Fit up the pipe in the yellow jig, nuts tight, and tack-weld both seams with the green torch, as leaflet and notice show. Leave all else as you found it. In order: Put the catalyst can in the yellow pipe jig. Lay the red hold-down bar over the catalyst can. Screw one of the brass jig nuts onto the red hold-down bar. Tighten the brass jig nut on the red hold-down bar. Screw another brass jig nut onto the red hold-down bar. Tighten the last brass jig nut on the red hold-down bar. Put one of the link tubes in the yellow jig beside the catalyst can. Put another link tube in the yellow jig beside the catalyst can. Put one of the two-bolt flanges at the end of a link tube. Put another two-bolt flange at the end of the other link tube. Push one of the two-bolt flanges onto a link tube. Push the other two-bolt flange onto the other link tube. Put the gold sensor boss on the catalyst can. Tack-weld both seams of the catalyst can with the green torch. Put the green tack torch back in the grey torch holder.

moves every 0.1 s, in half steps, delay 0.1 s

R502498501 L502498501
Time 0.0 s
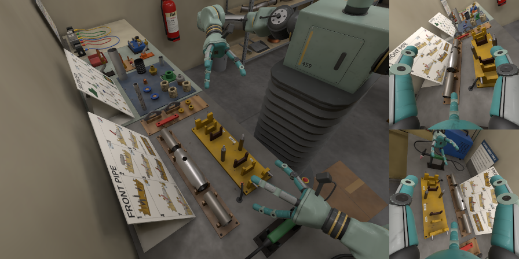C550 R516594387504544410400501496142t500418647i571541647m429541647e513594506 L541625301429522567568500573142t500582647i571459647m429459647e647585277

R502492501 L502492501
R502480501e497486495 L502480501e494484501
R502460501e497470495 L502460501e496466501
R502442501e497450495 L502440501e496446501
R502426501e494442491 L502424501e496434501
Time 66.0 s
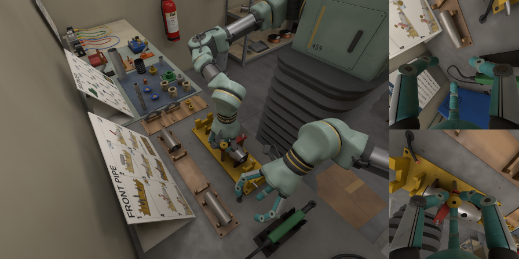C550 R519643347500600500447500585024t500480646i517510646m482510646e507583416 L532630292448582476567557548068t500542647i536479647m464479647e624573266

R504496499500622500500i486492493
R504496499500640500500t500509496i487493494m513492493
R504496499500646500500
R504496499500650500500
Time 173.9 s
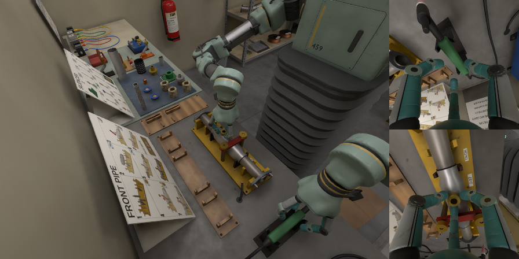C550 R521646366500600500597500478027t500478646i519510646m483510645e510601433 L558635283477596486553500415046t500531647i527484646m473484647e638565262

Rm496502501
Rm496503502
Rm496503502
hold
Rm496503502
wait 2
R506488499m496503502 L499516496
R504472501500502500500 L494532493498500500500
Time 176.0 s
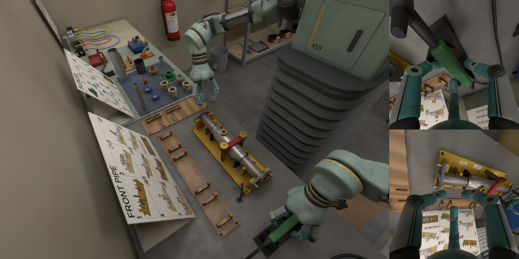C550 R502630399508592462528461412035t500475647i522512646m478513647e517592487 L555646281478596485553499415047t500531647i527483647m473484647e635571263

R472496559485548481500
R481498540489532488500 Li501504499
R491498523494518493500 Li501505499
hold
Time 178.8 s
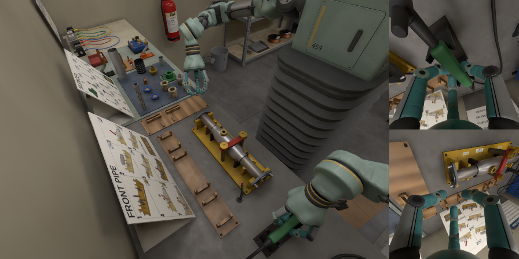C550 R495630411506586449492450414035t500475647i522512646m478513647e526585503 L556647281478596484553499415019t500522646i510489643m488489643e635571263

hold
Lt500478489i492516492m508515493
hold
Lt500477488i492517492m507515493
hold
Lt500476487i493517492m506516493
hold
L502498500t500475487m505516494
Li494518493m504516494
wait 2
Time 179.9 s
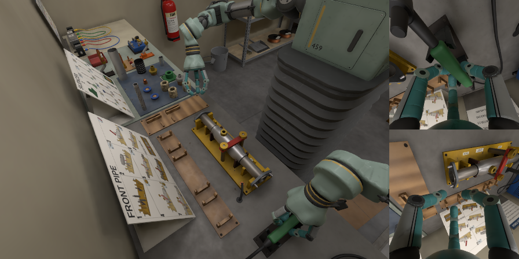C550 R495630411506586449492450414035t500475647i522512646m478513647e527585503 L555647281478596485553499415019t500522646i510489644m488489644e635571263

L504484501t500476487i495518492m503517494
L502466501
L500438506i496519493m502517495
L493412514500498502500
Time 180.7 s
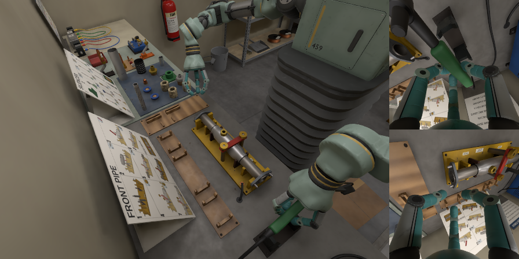C550 R495629411506586449492450414035t500475647i522512646m478513647e527585504 L552629285477596483556499417019t500523646i510490644m488490644e632563263

L428452566491456506500i489523486m509522489
L423462569491450506500
L421468570490448509500i490524487
R506498499 L421472570490450509500
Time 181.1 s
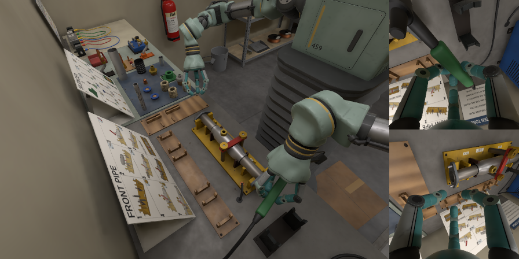C550 R495630411506586449492450414035t500475647i522512646m478513647e526585503 L541621295479594474573497432019t500523646i509490643m488491644e615554268

L426484568492456508500i491524488m508522490
L434498566493464506500
L446518565495476505500
L456536563
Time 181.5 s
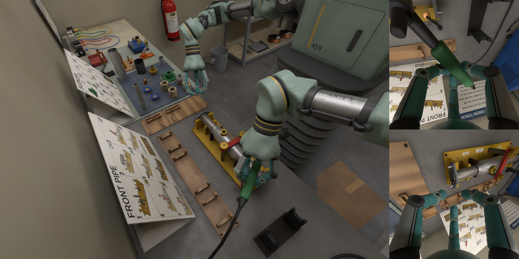C550 R495630411506586449492450414035t500475647i522512646m478513647e526585503 L529619305483592465587498450019t500523646i510490644m488491644e596547279

L466544554499494502500
L476540545t500468481m507521490
L486526528
L496514516
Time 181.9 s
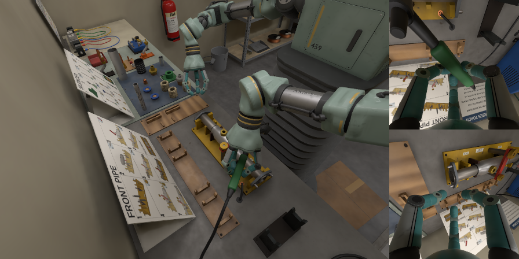C550 R495630411506586449492450414035t500475647i522512646m478513647e526585503 L523625313483592464589498454019t500523646i509490644m488491644e586550287

hold
hold
hold
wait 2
L510508498
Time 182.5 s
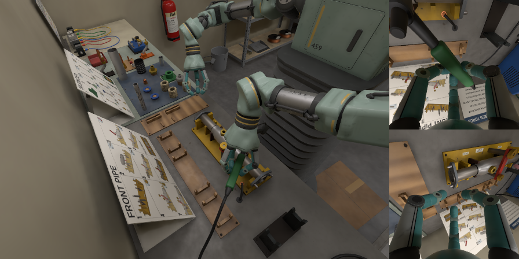C550 R495630411506586449492450414035t500475647i522512646m478513647e526585503 L522627315483592464589498454019t500523646i509490644m488491644e584551289

L513518495
L515524494
L511522495
L508518498
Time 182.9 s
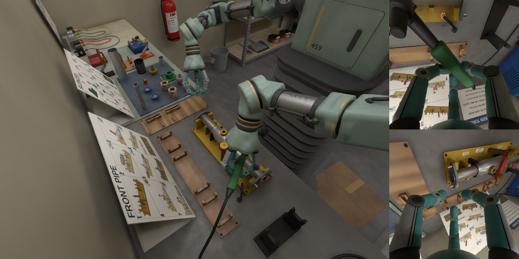C550 R495630411506586449492450414035t500475647i522512646m478513647e526585503 L523629314483592464589498454019t500523646i510490644m488491644e585553288

L506514499
L504510499
L504508501
L504504501
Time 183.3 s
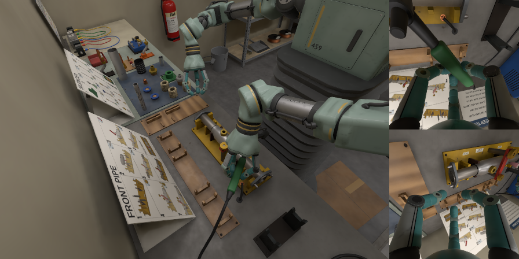C550 R495630411506586449492450414035t500475647i522512646m478513647e526585503 L523632314483592464589498454019t500523646i509490644m488491644e585555288

Lt500468480i492524488m506521491
L504494499
L504488499
L504484499
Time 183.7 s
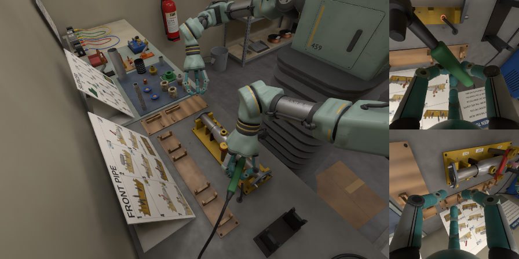C550 R495630411506586449492450414035t500475647i522512646m478513647e526585503 L523632314483592464589498454019t500523646i509490644m488491644e585555288

L504484501
hold
L504492499
hold
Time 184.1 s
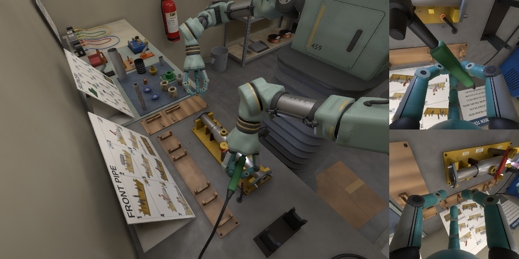C550 R495630411506586449492450414035t500475647i522512646m478513647e526585503 L523630314483592464589498454019t500523646i509490644m488491644e585554288

hold
hold
hold
hold
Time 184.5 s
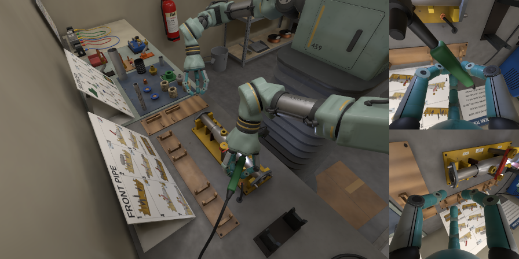C550 R495630411506586449492450414035t500475647i522512646m478513647e526585503 L523630314483592464589498454019t500523646i509490644m488491644e585554288

hold
hold
hold
hold
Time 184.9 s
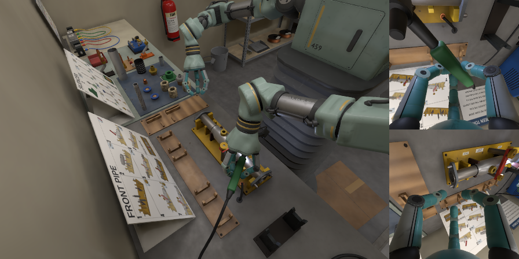C550 R495630411506586449492450414035t500475647i522512646m478513647e526585503 L523630314483592464589498454019t500523646i509490644m488491644e585554288

hold
hold
hold
hold
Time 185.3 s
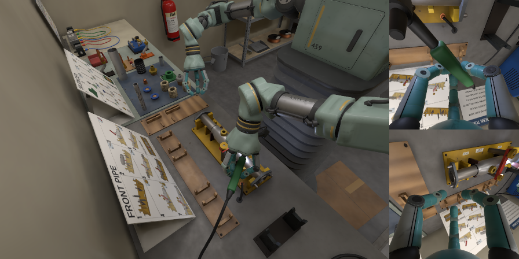C550 R495630411506586449492450414035t500475647i522512646m478513647e526585503 L523630314483592464589498454019t500523646i509490644m488491644e585554288

hold
hold
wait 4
L504494501
L504482501
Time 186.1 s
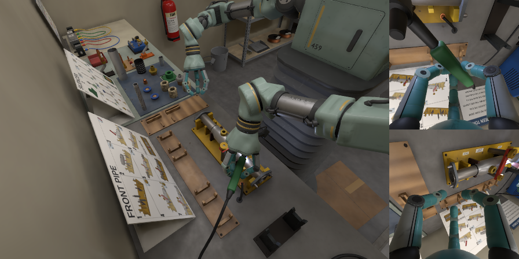C550 R495630411506586449492450414035t500475647i522512646m478513647e526585503 L523630314483592464589498454019t500523646i509490644m488491644e585554288

L503464503
L496436516
L486418533500496500500
L473424563500488498500
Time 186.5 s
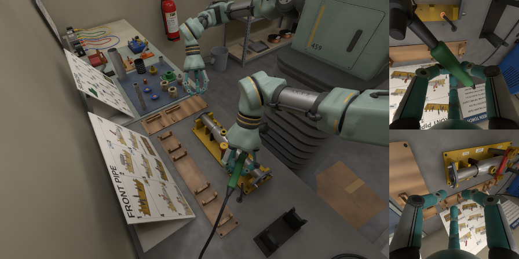C550 R495630411506586449492450414035t500475647i522512646m478513647e526585503 L523624315483592464589498454019t500523646i509490644m488491644e585550288

L463446590497480497500
L454472613497470495500
L451492624495464495500
L450506622495464497500
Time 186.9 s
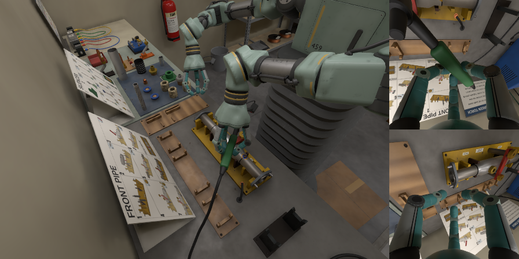C550 R495630411506586449492450414035t500475647i522512646m478513647e526585503 L516617328489592461593496464019t500523646i509490644m488491644e576541300

L456520612498470499500
L463534592498480500500
L470546569500488500500
L479550549
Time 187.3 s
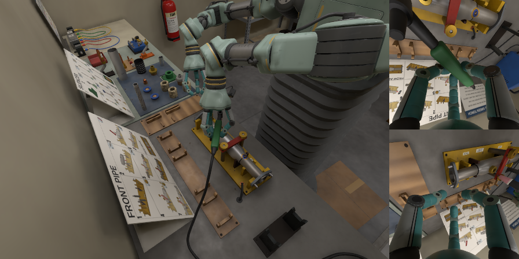C550 R495630412506586449492450414035t500475647i522512646m478513647e526585503 L509620345497591458598494479019t500523646i509490644m488491644e565542321

L486544534
L493530522
hold
hold
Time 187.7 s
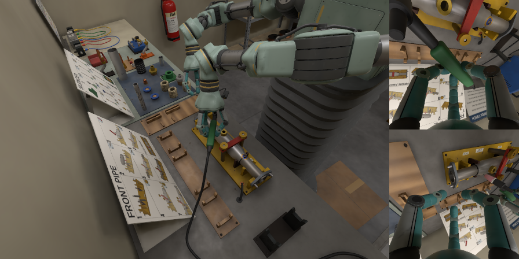C550 R495630411506586449492450414035t500475647i522512646m478513647e526585503 L506627350498591458598494481019t500523646i509490644m488491644e561548330

hold
hold
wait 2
L503506497
L505512495
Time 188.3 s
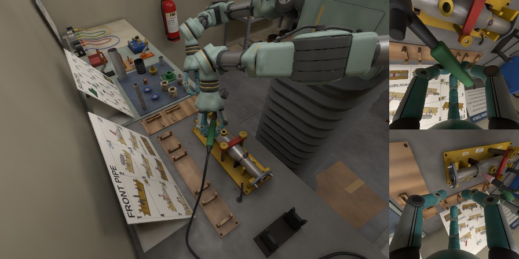C550 R495630411506586449492450414035t500475647i522512646m478513647e526585503 L506627351498591458598494481019t500523646i509490644m488491644e561549330

L505518495
L505518497
L506516499
L506514500
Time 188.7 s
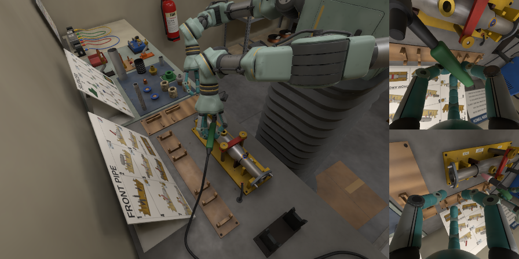C550 R495630411506586449492450414035t500475647i522512646m478513647e526585503 L506630350498591458598494481019t500523646i509490644m488491644e561551330

L506510500
L506506500
hold
hold
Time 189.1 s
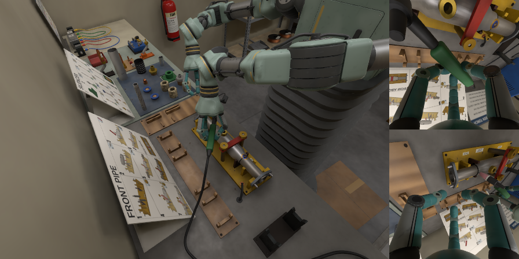C550 R495630411506586449492450414035t500475647i522512646m478513647e526585503 L506632350498591458598494481019t500523646i509490644m488491644e561552330

L504494499
L504490499t500468480i493524489
L504484499
L506484499
hold
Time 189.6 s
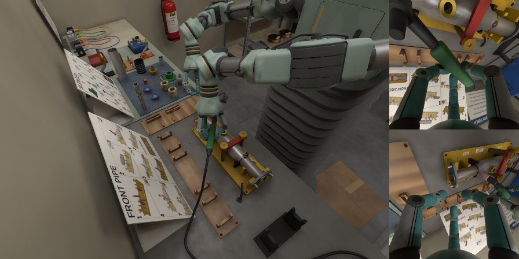C550 R495630411506586449492450414035t500475647i522512646m478513647e526585503 L506631350498591459598494481019t500523646i510490644m488491644e561552330

L506492499
hold
hold
hold
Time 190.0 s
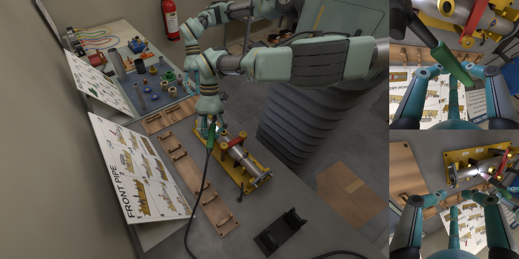C550 R495630411506586449492450414035t500475647i522512646m478513647e526585503 L506630350498591458598494481019t500523646i510490644m488491644e561551330

hold
hold
hold
hold
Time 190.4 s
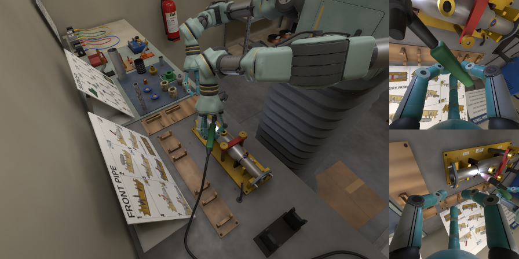C550 R495630411506586449492450414035t500475647i522512646m478513647e526585503 L506630350498591458598494481019t500523646i510490644m488491644e561551330

hold
hold
hold
hold
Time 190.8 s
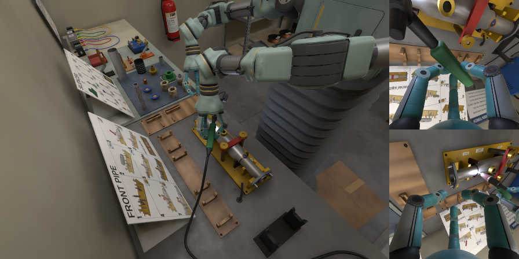C550 R495630411506586449492450414035t500475647i522512646m478513647e526585503 L506630350498591458598494481019t500523646i510490644m488491644e561551330

hold
hold
hold
hold
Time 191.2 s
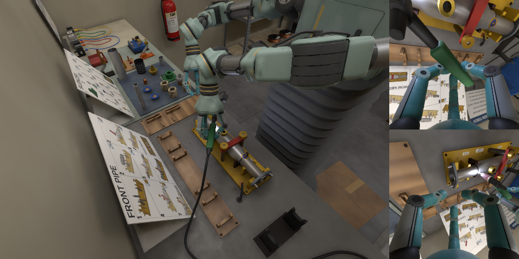C550 R495630411506586449492450414035t500475647i522512646m478513647e526585503 L506630350498591458598494481019t500523646i510490644m488491644e561551330

hold
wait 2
L506494500
L506484500
L506468499
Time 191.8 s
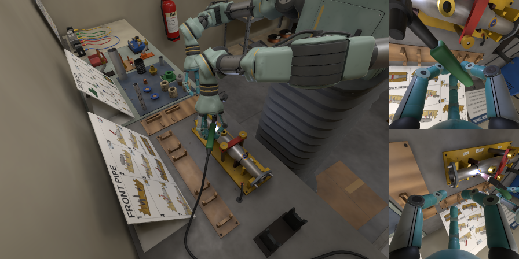C550 R495630411506586449492450414035t500475647i522512646m478513647e526585503 L506630350498591458598494481019t500523646i510490644m488491644e561551330

L509444485
L510426473
L511422462
L513432462
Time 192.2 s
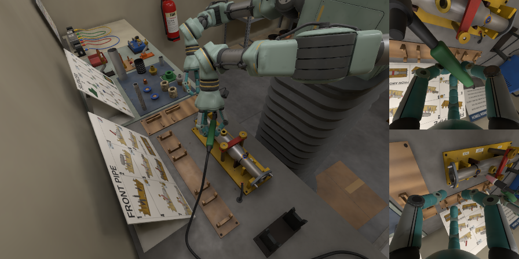C550 R495630411506586449492450414035t500475647i522512646m478513647e526585503 L506624349497591458598494481019t500523646i510490644m488491644e562546328

L511454470
hold
hold
hold
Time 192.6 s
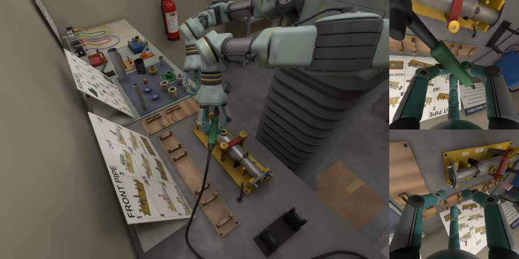C550 R496630411506586449492450414035t500475647i522512646m478513647e526585503 L507615344497591459598494481019t500523646i510490644m488491644e564540324

hold
hold
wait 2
L506498499
L506498499
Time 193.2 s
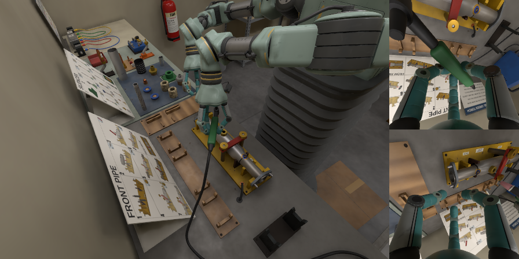C550 R495630411506586449492450414035t500475647i522512646m478513647e526585503 L507615344498591458598494481019t500523646i510490644m488491644e564540324

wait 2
L515498488500506500500
L525500475502514500500
L541502450503526497500
L555506430507536496500e533528411
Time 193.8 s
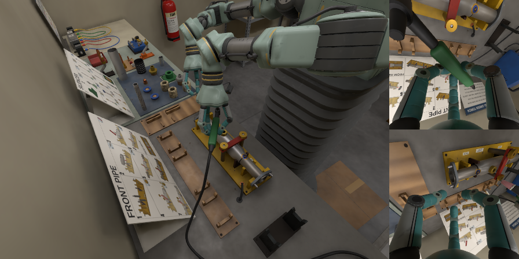C550 R495630411506586449492450414035t500475647i522512646m478513647e526585503 L508615343497591458598494479019t500523646i510490644m488491644e565540322

L568508417509542496500e548536389
L572510410509546496500
L573510407509548496500
L573510407509550496500
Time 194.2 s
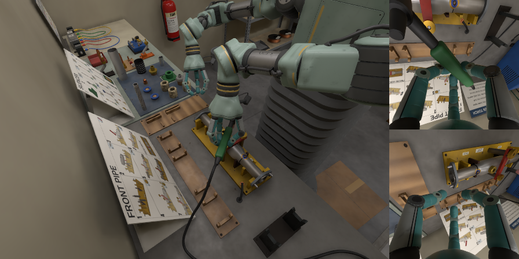C550 R495630411506586449492450414035t500475647i522512646m478513647e526585503 L516616331491593464591493459019t500523646i510490644m488491644e574542304

L573510407509550496500
L573510407509550494500
L575510405507548494500
L575510407507548494500
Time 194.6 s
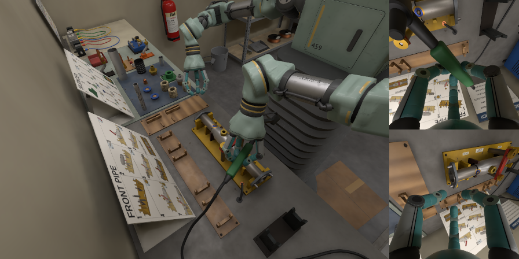C550 R495630411506586449492450414035t500475647i522512646m478513647e526585503 L525618319485594471579494439019t500523646i510490644m488491644e589548285

L575512407507546496500
L577516404507542496500
L581526403505532497500
L587536402503522497500
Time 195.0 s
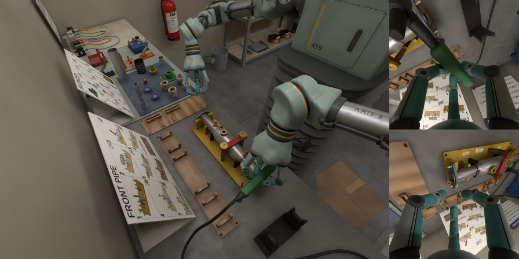C550 R495630411506586449492450414035t500475647i522512646m478513647e526585503 L536620305481596479561494421019t500523646i510490644m488491644e607554271

L587546404
L583554411
L567564429
L547570451
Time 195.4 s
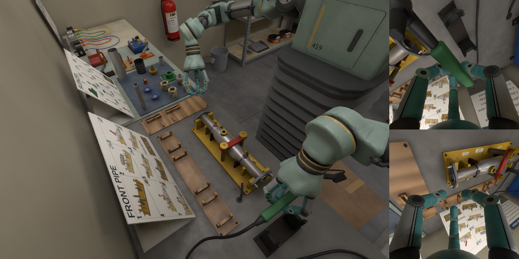C550 R496630411506586449492450414035t500475647i522512646m478513647e527585503 L550627288480597483550496414019t500523646i510490644m488491644e626561264

L530568472
L516558483
L510538491
hold
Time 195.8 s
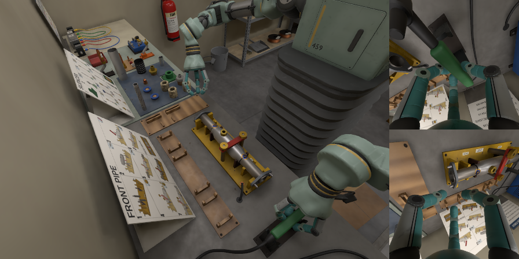C550 R496630411506586449492450414035t500475647i522512646m478513647e527585503 L555637282480597483550496414019t500523646i510490644m488491644e634568263

hold
hold
hold
hold
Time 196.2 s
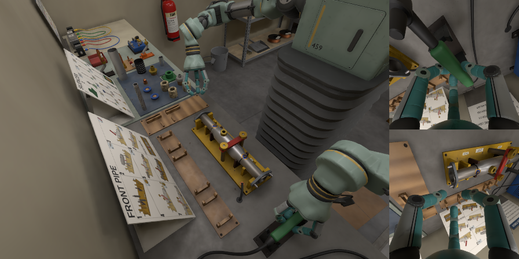C550 R496630411506586449492450414035t500475647i522512646m478513647e527585503 L556640281480597483550495414019t500523646i510490644m488491644e634569263

hold
hold
hold
L502500501
hold
hold
hold
L502498500
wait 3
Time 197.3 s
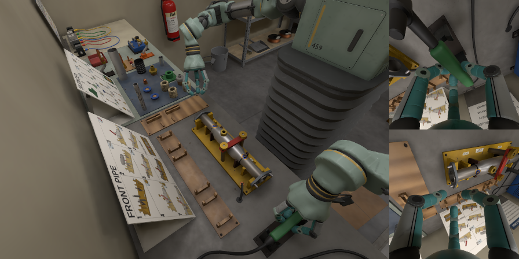C550 R495630411506586449492450414035t500475647i522512646m478513647e527585503 L555640282480597483550495414019t500523646i510490644m488491644e634570263

L504508499502500501500
L504518499
L504526499
L504530499502500501500
L502530500
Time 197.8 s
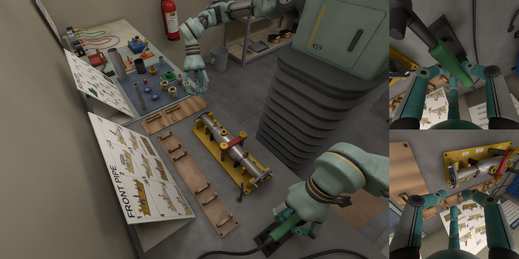C550 R495630411506586449492450414035t500475647i522512646m478513647e527585503 L555642282480597484550496414019t500523646i510490644m488491644e634571263

L504528499
hold
L504510501
hold
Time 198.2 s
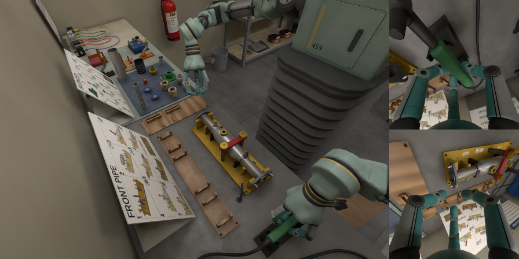C550 R495630411506586449492450414035t500475647i522512646m478513647e527585503 L555646282479597485550497414019t500523646i510490644m488491644e634573263

hold
hold
L504500499t500475486i492517491m507514493
Lt500491496i497505498m502505498
Lt500501500i501500500m499500500
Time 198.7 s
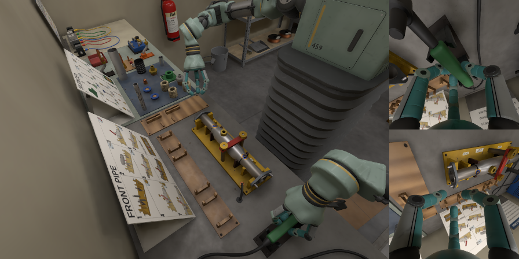C550 R495630411506586449492450414035t500475647i522512646m478513647e527585503 L555647282479597485550497414019t500523646i510490644m488491644e634574263

Lt500502500i502499500m498499500
Lt500503500i503499500m497499500
Lt500503500i504499500m496499500
Lt500506500i513496502m489496502
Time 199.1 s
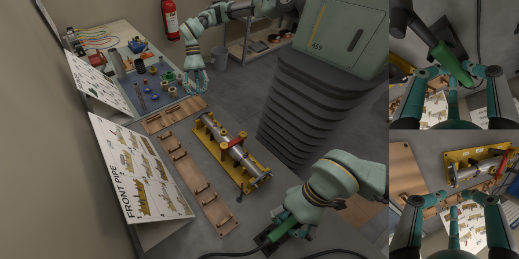C550 R495630411506586449492450414035t500475647i522512646m478513647e527585503 L555647282479597485550497414024t500526646i511488644m486489644e634574264

Lt500504500i516496502m489496502
Lt500501500i511497502
Li506499501
Li504501501
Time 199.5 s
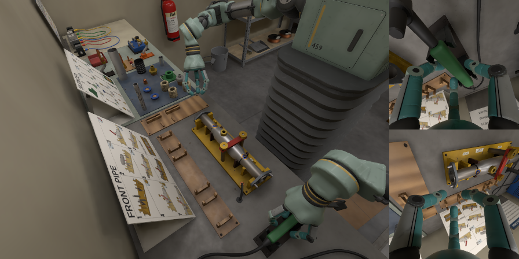C550 R495630411506586449492450414035t500475647i522512646m478513647e526585503 L555647282479597485550497414042t500531646i523484646m476486646e634574263

hold
Li503501501
Li503501501
Li503502501
Li502502500
hold
Rt500496500i503502501m497502500 Li501503500
Rt500488500i511506501m490506500 L506490500
Rt500480499i517510500m483510499 L509476504i501503500
